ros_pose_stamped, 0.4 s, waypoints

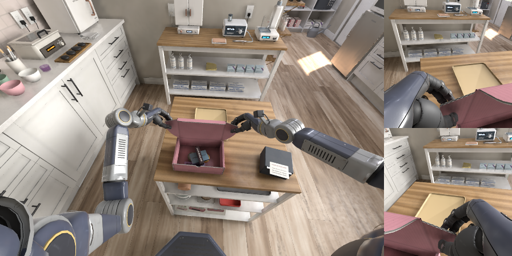R 571 -149 970, 5 64 -77, 100 -7 0, 8, tips 15 35 125, 23 60 125, 6 57 126, -10 40 66, -21 39 59. L 578 142 967, 2 -64 -77, -100 -3 0, 11, tips 15 -34 124, 23 -61 125, 7 -59 125, -10 -40 66, -22 -39 59. Base. Head 4 50. Camera 111 5 1510, 64 5 -77, 7 -100 0
right_pose: {position: {x: 0.5710, y: -0.1490, z: 0.9697}, orientation: {x: -0.689, y: -0.640, z: -0.249, w: 0.231}}
right_gripper: {position: 0.0085}
right_thumb: {thumb_x: 0.0154, thumb_y: 0.0353, thumb_z: 0.1247}
right_index: {index_x: 0.0233, index_y: 0.0601, index_z: 0.1253}
right_middle: {middle_x: 0.0061, middle_y: 0.0573, middle_z: 0.1257}
right_ring: {ring_x: -0.0097, ring_y: 0.0402, ring_z: 0.0661}
right_little: {little_x: -0.0214, little_y: 0.0389, little_z: 0.0594}
left_pose: {position: {x: 0.5777, y: 0.1418, z: 0.9675}, orientation: {x: 0.676, y: -0.654, z: 0.243, w: 0.237}}
left_gripper: {position: 0.0115}
left_thumb: {thumb_x: 0.0151, thumb_y: -0.0336, thumb_z: 0.1243}
left_index: {index_x: 0.0233, index_y: -0.0614, index_z: 0.1249}
left_middle: {middle_x: 0.0067, middle_y: -0.0588, middle_z: 0.1252}
left_ring: {ring_x: -0.0098, ring_y: -0.0401, ring_z: 0.0664}
left_little: {little_x: -0.0215, little_y: -0.0390, little_z: 0.0593}
base: {forward: 0.0000, left: 0.0000, turn_left: 0.000}
head: {pan: 0.070, tilt: 0.871}

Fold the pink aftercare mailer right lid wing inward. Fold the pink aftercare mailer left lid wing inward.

right_pose: {position: {x: 0.5711, y: -0.1491, z: 0.9696}, orientation: {x: -0.684, y: -0.645, z: -0.248, w: 0.232}}
right_gripper: {position: 0.0000}
right_thumb: {thumb_x: 0.0154, thumb_y: 0.0413, thumb_z: 0.1238}
right_index: {index_x: 0.0233, index_y: 0.0525, index_z: 0.1253}
right_middle: {middle_x: 0.0061, middle_y: 0.0541, middle_z: 0.1250}
right_ring: {ring_x: -0.0098, ring_y: 0.0402, ring_z: 0.0657}
right_little: {little_x: -0.0214, little_y: 0.0389, little_z: 0.0599}
left_pose: {position: {x: 0.5778, y: 0.1418, z: 0.9675}, orientation: {x: 0.676, y: -0.654, z: 0.243, w: 0.237}}
left_gripper: {position: 0.0000}
left_thumb: {thumb_x: 0.0152, thumb_y: -0.0401, thumb_z: 0.1243}
left_index: {index_x: 0.0233, index_y: -0.0573, index_z: 0.1249}
left_middle: {middle_x: 0.0067, middle_y: -0.0508, middle_z: 0.1254}
left_ring: {ring_x: -0.0096, ring_y: -0.0403, ring_z: 0.0655}
left_little: {little_x: -0.0213, little_y: -0.0390, little_z: 0.0593}
base: {forward: 0.0001, left: -0.0005, turn_left: 0.001}
head: {pan: 0.068, tilt: 0.872}
